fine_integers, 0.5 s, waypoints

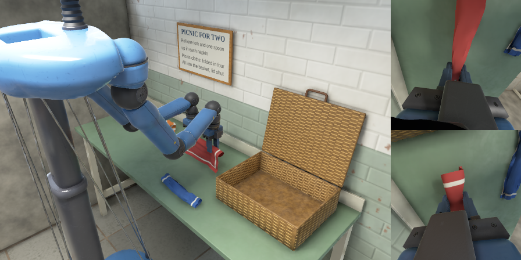R 572 -87 963, 0 0 -100, -100 0 0, 34. L 572 67 965, 0 0 -100, -100 -1 0, 21. Base. Camera -347 -1039 1772, 57 67 -47, 75 -66 -3
57200,-8665,96286,-22192,22215,35,3436,57152,6691,96465,-22246,22101,0,2114,0,0,0

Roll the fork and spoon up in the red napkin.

57098,-8503,96333,-22207,22234,24,3234,57018,6817,96415,-22320,22155,107,1996,605,-4432,-1
